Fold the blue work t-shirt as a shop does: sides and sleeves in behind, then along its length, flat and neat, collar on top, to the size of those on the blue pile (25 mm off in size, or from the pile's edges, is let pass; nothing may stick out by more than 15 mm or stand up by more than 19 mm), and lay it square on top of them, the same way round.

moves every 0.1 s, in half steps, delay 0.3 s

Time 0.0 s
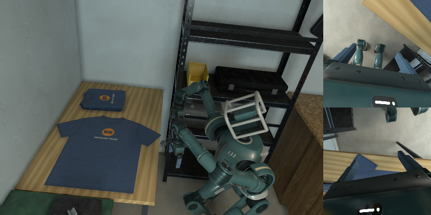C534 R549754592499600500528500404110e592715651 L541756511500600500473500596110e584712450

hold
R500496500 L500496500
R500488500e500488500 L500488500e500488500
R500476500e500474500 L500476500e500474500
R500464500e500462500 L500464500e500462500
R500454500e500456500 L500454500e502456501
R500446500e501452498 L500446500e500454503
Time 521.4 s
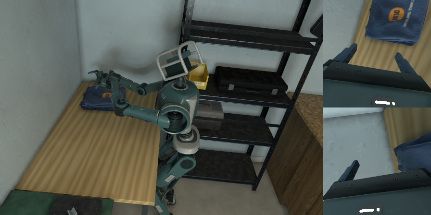C534 R377772751414537535536593492108e490755695 L421748664458578547589544507108e463714566

R500518503
R500514503
R502516501
R500514503
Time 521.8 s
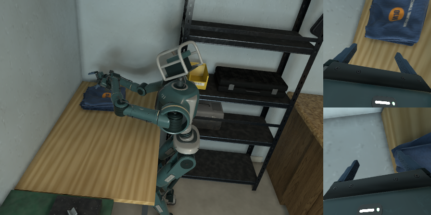C534 R377775752414537535536593492108e490755695 L421748664458578547589544507108e463714566

R499510502
R500508500
hold
hold
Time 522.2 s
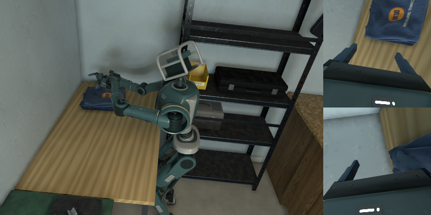C534 R377778752414537535536593492108e490755696 L421748664458577547589544507108e463714566

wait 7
R497506500
R496506499
R494506500
R493506499
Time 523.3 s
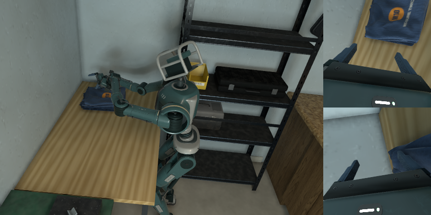C534 R377778752414537535536593491108e489755696 L421748664458577547589544507108e463714566

R491506498
R490506497
R490504497
R490504497
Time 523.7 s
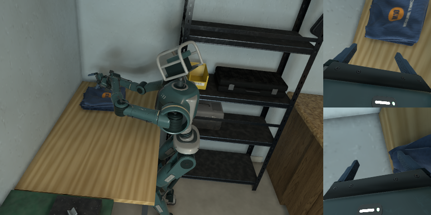C534 R376778752414537535536593492108e488753696 L421748664458577547589544507108e463714566

R491506498
R494504498
R496504499
R497504497
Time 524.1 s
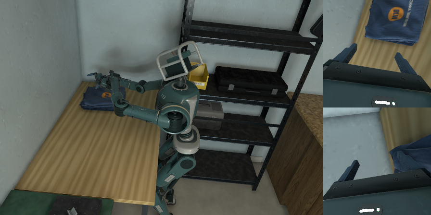C534 R374778752414537535536593492108e486750696 L421748664458577547589544507108e463714566

hold
hold
hold
hold
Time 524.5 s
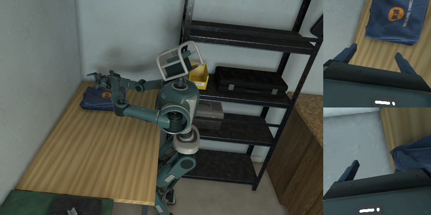C534 R374778752414537535536593492108e486749696 L421748664458577547589544507108e463714566

R500498497
R500492497498500499494
R501482498498500496500
R506474500498500493485
R514480499505496488500
R520492496512494484489
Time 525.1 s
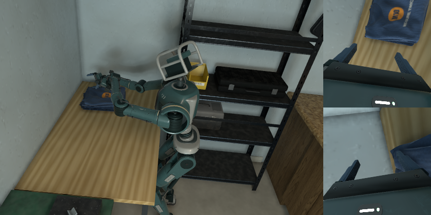C534 R374776752415538535538592491102e486750696 L421748664458578547589544507108e463714566

R520500496518490482500
R515500497524486481494
R514502499526484482500
R514502496526484482496
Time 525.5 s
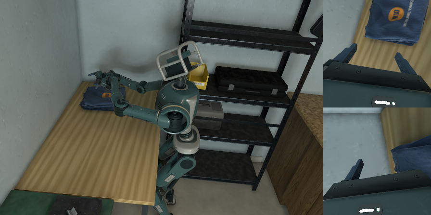C534 R377774751418545535548588500082e489753697 L421748664458578547589544507108e463714566

R514502496524484484500
R513502498526484485495
R510502498526484485500
R510504498526484482495
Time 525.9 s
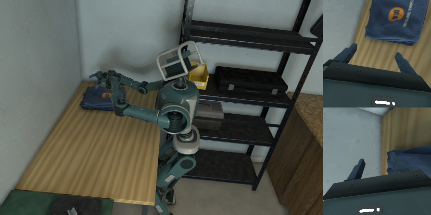C534 R380774751420549534557579522072e492755699 L421748664458578547589544507108e463714566

R507502498526484482500e505500504
R507504498524484484495
R504504498524484484500
R504504501524482484495
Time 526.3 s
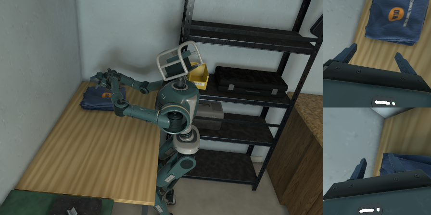C534 R382775750422551535562566543062e494755701 L421748664458578547589544507108e463714566

R504506501524482484500
R504510501523482483495
R504512501523482483500
R503514503524482484495
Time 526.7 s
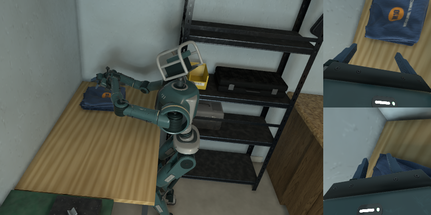C534 R383776750424554535562547563048e495754703 L421748664458578547589544507108e463714566

R503518503524482484500
R503518503523482483497
R503518503521484484500
R503520503520484486497
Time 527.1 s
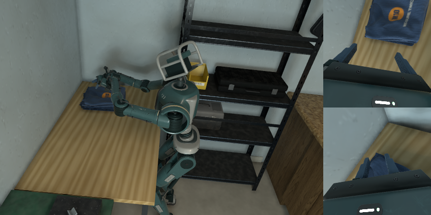C534 R384779751426557535557527578039e495753704 L421748664458578547589544507108e463714566

R500518503519484487500
R500514503518486489500
R502510501512490492500
R502510501507494495500e502492507
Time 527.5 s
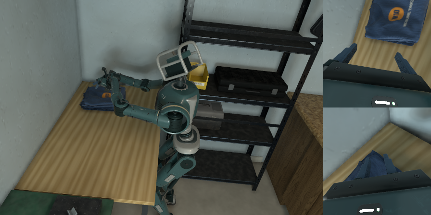C534 R384783751428559535549509586036e495751705 L421748664458578547589544507108e463714566

R502506501503498497500
hold
R498498499500500500500
hold
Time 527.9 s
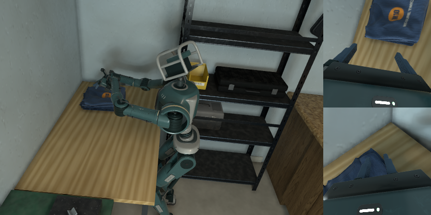C534 R384785751429560535546503589036e495750706 L421748664458578547589544507108e463714566

hold
R500502500
R500506500
R500508500
R500512500
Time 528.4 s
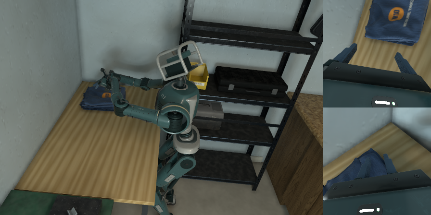C534 R384785751428560536546503589036e495750706 L421748664458578547589544507108e463714566

R500514500
R500514497
R498514499
R500516500
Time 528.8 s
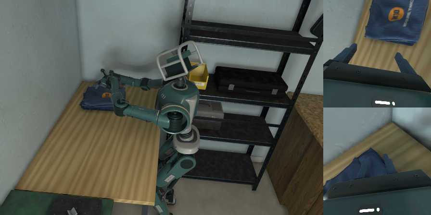C534 R384787751428560535546503589036e494750705 L421748664458578547589544507108e463714566

R500514500
R500512500
R500508500500500500497
R500506500
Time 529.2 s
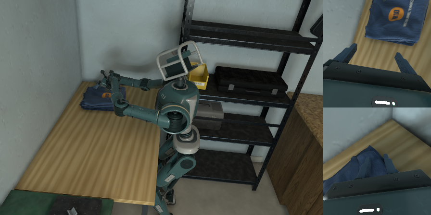C534 R384789751428560535546503589036e494751704 L421748664458578547589544507108e463714566

hold
R500504500
hold
hold
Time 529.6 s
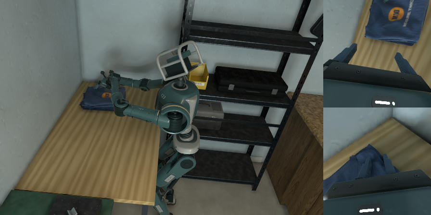C534 R384791751428560535546503589033e493751704 L421748664458577547589544507108e463714566

R500502500501500498503
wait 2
R500504500500500500497
hold
R500502500498500499492
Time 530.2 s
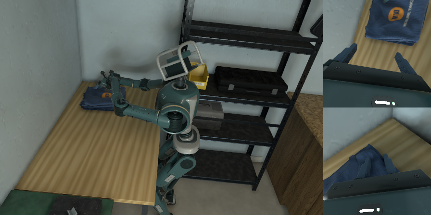C534 R384791751428560536546503589036e493751704 L421748664458577547589544507108e463714566

hold
hold
hold
R502502501500500500494
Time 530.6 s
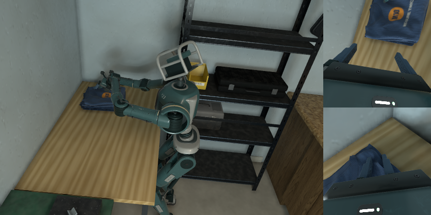C534 R384791751428560535546503589028e493751704 L421748664458577547589544507108e463714566

hold
hold
hold
R500502500501500498494
hold
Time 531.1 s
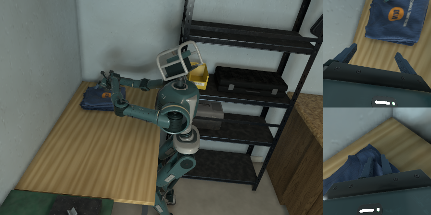C534 R384791751428560535546503589022e494751704 L421748664458577547589544507108e463714566

hold
hold
R499500502500500500494
hold
hold
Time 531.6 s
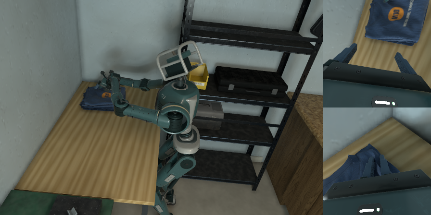C534 R384791751428560535546503589017e493751704 L421748664458577547589544507108e463714566

R500502500
R500502500500500500497
R500502500500500500497
hold
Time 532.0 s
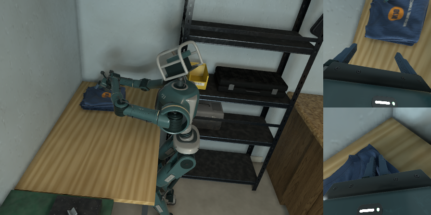C534 R384791751428560535546503589011e493751704 L421748664458577547589544507108e463714566

hold
R500502500500500500495
hold
hold
hold
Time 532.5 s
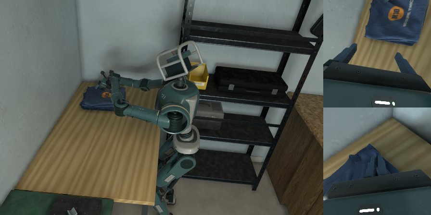C534 R384791751428560535546503589003e494751704 L421748664458577547589544507108e463714566

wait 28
R499500502
hold
R497498500
R494496500
R493496499
R491498498
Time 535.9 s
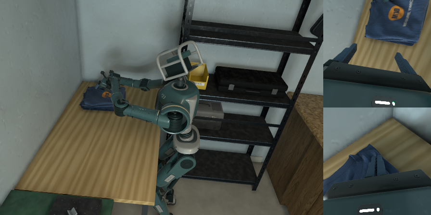C534 R384791751428560535546503589003e493751704 L421748664458577547589544507108e463714566

R489498498
R489498498
R490500497
R490500497
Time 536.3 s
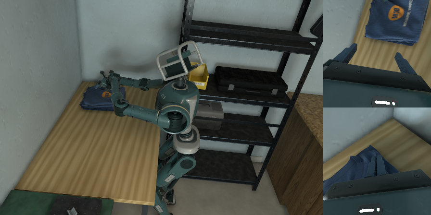C534 R382790751428560535546503589003e491749703 L421748664458578547589544507108e463714566

R490498497
R491500498
R491500498
R493502499502500501500
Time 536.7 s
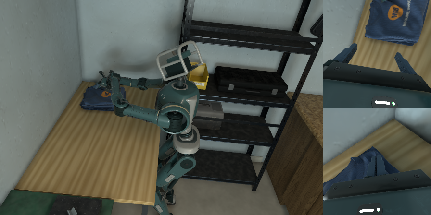C534 R380790750428560535546503589003e488747701 L421748664458578547589544507108e463714566

R494500498
R496500499
hold
hold
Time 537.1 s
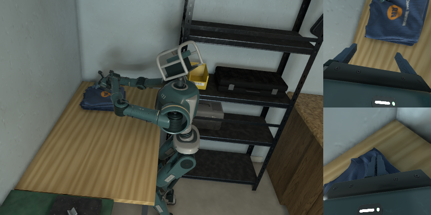C534 R379790750428559536546503589003e486745700 L421748664458577547589544507108e463714566

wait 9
R500504500
R500506500500500500510
R498504499500500500506
R498502499500500500507
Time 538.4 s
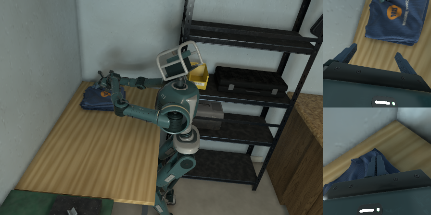C534 R378790749428559536546503589003e486745699 L421748664458578547589544507108e463714566

R500502500
hold
hold
R500500500500500500508
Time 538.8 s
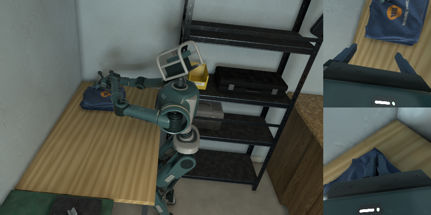C534 R378790749428559536546503589015e485744699 L421748664458577547589544507108e463714566

hold
R500502500500500500507
hold
R498500499
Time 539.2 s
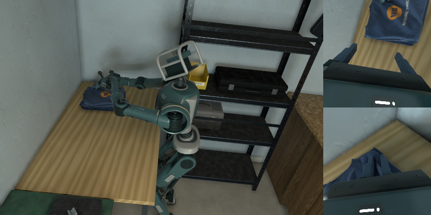C534 R378790749428559536546503589023e485744699 L421748664458578547589544507108e463714566

R498498499
hold
hold
hold
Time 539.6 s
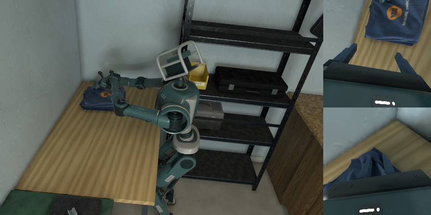C534 R378790749428559536546503589030e485744699 L421748664458577547589544507108e463714566

R502496501
R500492500500500500503
R500488500498500499500
R501484498
R503478500
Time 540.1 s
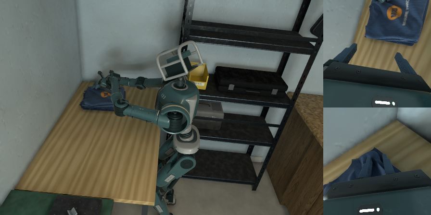C534 R378790749428559536546503589030e486745699 L421748664458578547589544507108e463714566

R504478498500500497503
R503474497
R502474494500498497500
R505476491
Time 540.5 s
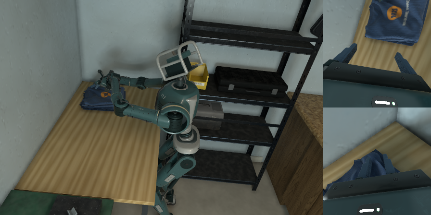C534 R379786749428560535546503589036e488745701 L421748664458578547589544507108e463714566

R506476490498498499500
R505480488497496497500
R503484490
R504490493
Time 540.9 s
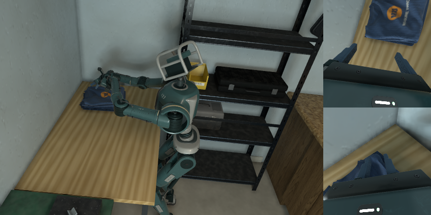C534 R380780748429562534545502589036e490746704 L421748664458578547589544507108e463714566

R504492495
hold
R498498499500498500500
hold
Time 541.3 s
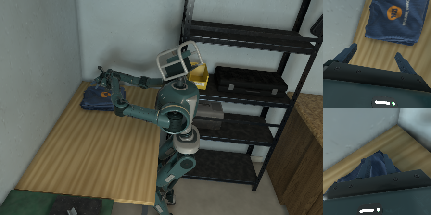C534 R381777746429562533544503590036e492747705 L421748664458578547589544507108e463714566

R498500499
L498500499
R501498493498500499500 L498502493501500498500
R500496487 L496504489503502497500
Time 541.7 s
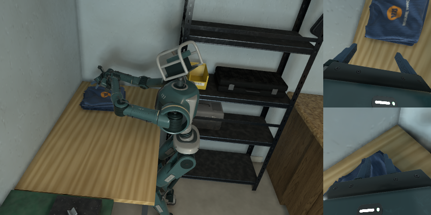C534 R381777746429562532543503590036e492747705 L421748664458578547589544507108e463714566

R501492477500498497500 L494508482507504495500
R502492470500496497500 L491512477511504493500
R501490462498496496500 L489518470514506493500
R501490456498496496500 L489520467514506493500
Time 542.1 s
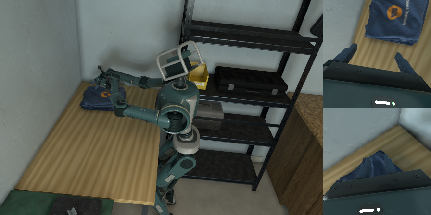C534 R381777744429563531543503590036e492747705 L420749662459577548590543507108e462715562

R502488449497496497500 L486522464515506492500
R502490446497494497500 L486522467516506490500
R502492446498494496500 L488526468518506489500
R502496446498494496500 L489526470518506492500
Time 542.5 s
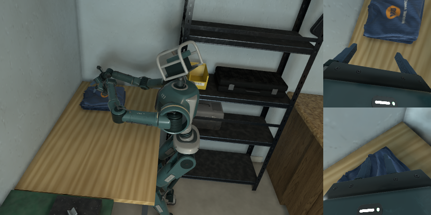C534 R381774735430565529540503592036e494749705 L418752656465574557592538508108e461722552

R502496446498494496500 L491526474518506492500
R502496446497494495500 L491526479518506492500
R500498448497494495500 L490528484518504492500
R500500448497494497500 L490528487518504492500
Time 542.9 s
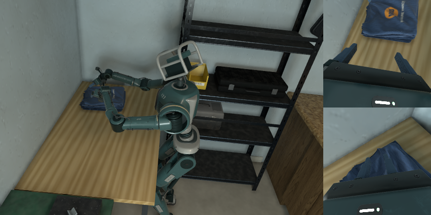C534 R382773724430567525536503593036e494751704 L416758649473568568595530508108e462730543

R502504446497494497500e497514485 L494528492518504492500
R502506446498494496500e496514483 L495528493518504492500
R502508446498492496500e495512485 L495532493518504492500
R502510446498492496500 L495530493518504492500
